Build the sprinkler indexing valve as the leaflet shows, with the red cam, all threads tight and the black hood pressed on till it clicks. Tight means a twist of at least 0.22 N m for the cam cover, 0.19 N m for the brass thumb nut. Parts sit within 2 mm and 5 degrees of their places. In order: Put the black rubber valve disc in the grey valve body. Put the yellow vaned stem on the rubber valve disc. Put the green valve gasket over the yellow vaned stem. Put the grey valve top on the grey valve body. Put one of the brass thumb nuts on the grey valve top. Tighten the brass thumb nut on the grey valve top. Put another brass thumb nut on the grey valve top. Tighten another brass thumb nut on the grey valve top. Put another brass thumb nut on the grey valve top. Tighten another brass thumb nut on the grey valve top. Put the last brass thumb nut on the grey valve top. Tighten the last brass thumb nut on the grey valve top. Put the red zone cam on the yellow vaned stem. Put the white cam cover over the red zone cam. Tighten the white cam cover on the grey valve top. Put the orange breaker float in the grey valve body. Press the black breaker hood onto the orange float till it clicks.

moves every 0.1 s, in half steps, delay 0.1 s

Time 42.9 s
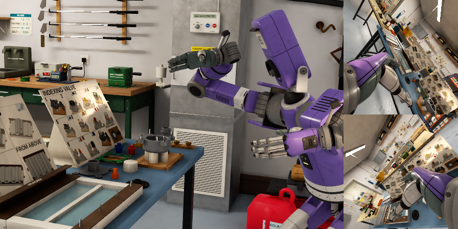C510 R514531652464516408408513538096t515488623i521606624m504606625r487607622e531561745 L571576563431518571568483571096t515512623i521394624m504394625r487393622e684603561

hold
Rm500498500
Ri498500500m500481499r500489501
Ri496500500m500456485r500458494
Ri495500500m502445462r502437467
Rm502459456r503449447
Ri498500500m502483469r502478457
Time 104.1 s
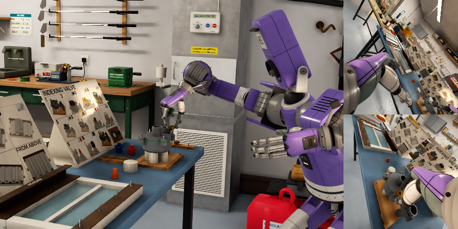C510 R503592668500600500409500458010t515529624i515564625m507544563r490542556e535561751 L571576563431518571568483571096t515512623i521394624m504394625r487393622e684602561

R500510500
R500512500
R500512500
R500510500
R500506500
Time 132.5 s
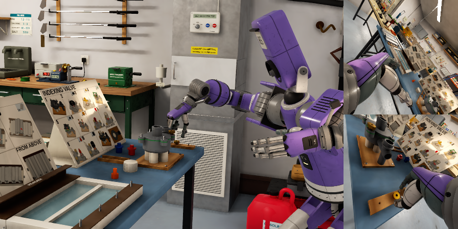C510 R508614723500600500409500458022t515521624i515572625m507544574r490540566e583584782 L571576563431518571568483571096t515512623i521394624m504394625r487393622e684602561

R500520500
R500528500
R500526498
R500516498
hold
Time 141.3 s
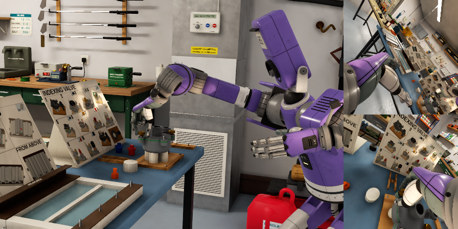C510 R477595649500600500418500558020t515524624i515574626m506543574r490540566e523553706 L571576563431518571568483571096t515512623i521394624m504394625r487393622e684602561

R531500526i499489499
R522500536i499484498
R480500539i500480498
R435500538i501486497
R434502519i500499500
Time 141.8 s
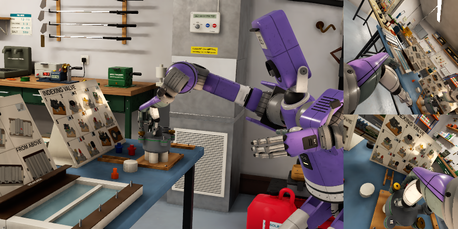C510 R480595655500600500418500557017t515524624i515568625m506543574r490540566e524550713 L571576563431518571569483571096t515512623i521394624m504394625r487393622e684602561

R458500494i500504501
R471500475t505508499i499506501
R480500464t511512500
R519500457t515517500i500502500e502490467
R561502459t512520498
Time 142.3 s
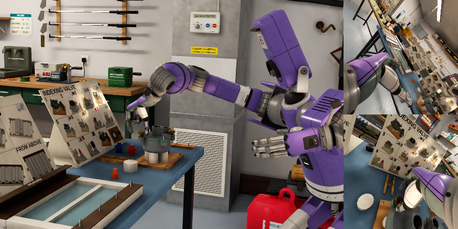C510 R470595654501600500418501557031t508511625i515569625m506543574r490540566e523552708 L571576563431518571568483571096t515512623i521394624m504394625r487393622e684602561

R566500483t502506499
R544498506t498498500
R529500525t497495501i499491499
R520500536t497496501i499484499
R480500539i500481498
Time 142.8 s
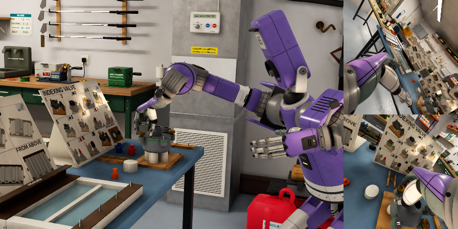C510 R481595652499600500418499557022t517526624i515583626m506543574r490540566e523550710 L570576563431518571568483571096t515512623i521394624m504394625r487393622e684602561

R437500538i500485498
R433502521i500498500
R458502494i500504501e499496477
R471500475t505508499i500505501
R480500464t511512499
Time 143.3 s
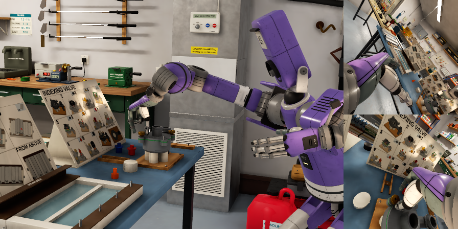C510 R472595657501600500418501557026t506514625i515566625m506543574r490540566e523552712 L571576563431518571568483571096t515512623i521394624m504394625r487393622e684602561

R519500457t515516500
R559500461t513520499
R564498482t503507499
R544498506t498498500
R531502526t496495501
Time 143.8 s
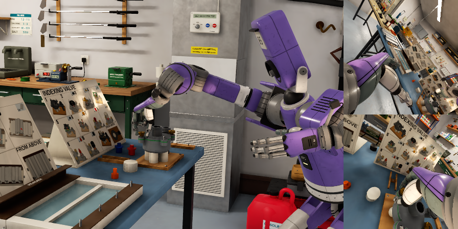C510 R478595649499600500418499557017t519529624i516577627m506543574r490540566e523551706 L571576563431518571568483571096t515512623i521394624m504394625r487393622e684602561

R522500536i499485498
R480500539i500482497
R435500538i500486498e501500515
R431504521i500497500
R458500494i500503501
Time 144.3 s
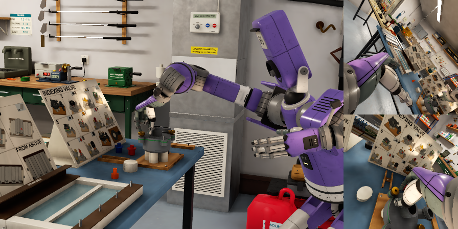C510 R476595657500600500418500557016t515524625i515566624m506543574r490540566e523551714 L571576563431518571568483571096t515512623i521394624m504394625r487393622e684602561

R473500475t505509499i500505501
R480500464t510512499
R519500457t514517499
R559502461t512520498
R564500480t503507499
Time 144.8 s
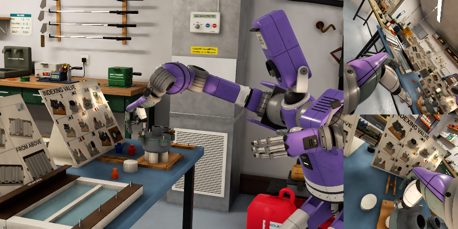C510 R472595651500600500418500557020t515522624i515569625m506543574r490540566e523552706 L571576562431518571568483571096t515512623i521394624m504394625r487393622e684602561

R544498506t498498501
R531500526t496495501i499491499
R522500536i499484499e504494536
R480498539i500481498e503498530
R435500538i501485497e500504516
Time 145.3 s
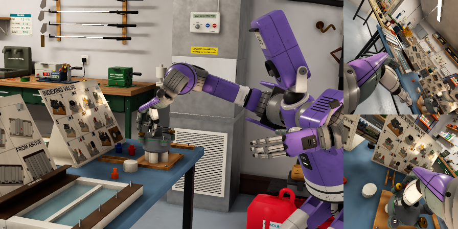C510 R482595654499600500418500557020t516525624i515577626m506543574r490540566e523551712 L570576563431518571569483571096t515512623i521394624m504394625r487393622e684602561

R431504521t500499500i500496499
R458502494i500503500
R471500475t505508500i499506502
R480500464t510512500i499505501
R519500457t515517500
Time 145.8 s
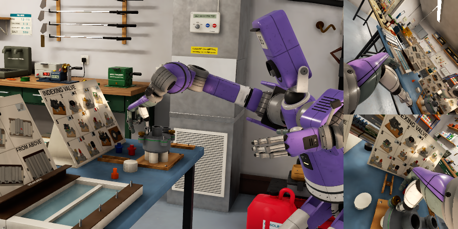C510 R471595656501600500418501557029t504511624i516567625m506543574r490540566e523552710 L571576563431518571568483571096t515512623i521394624m504394625r487393622e684602561

R559502459t512520499
R566500481t503507499
R546498507t498498500
R530502528t496495500i499491499e503492530
R521500534i499483498
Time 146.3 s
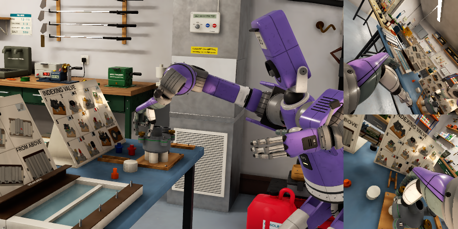C510 R480595650499600500418499557020t518528624i516583626m506543574r490540566e523551708 L570576562431518571568483571096t515512623i521394624m504394625r487393622e684602561

R479498538i501481498
R433500537i501487498
R431504521i501497499
R461502493i500503501
R473500475t505508500i499505501
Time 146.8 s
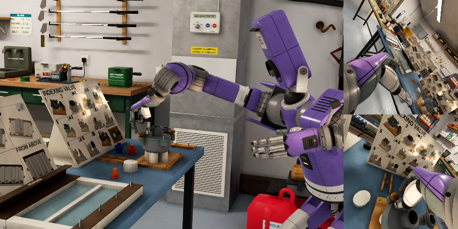C510 R473595658501600500418501557022t510516624i515564624m506543574r490540566e523552713 L571576563431518571568483571096t515512623i521394624m504394625r487393622e684602561

R480500464t510512500i499504501
R519502457t515517500e501494469
R559502461t512520499e504488484
R566498481t502506499e503490503
R544496506t497498500e502494517
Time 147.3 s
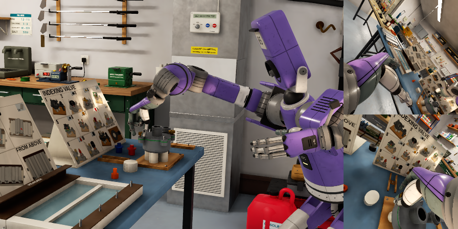C510 R476596649500600500418500557014t518527624i515569625m506543574r490540566e523551706 L570576563431518571568483571096t515512623i521394624m504394625r487393622e684602561

R531500526t496495501i499491499e503496532
R522500536i499484498
R480500540t499498500i500481498
R435500538i501486498
R434502519i500499500
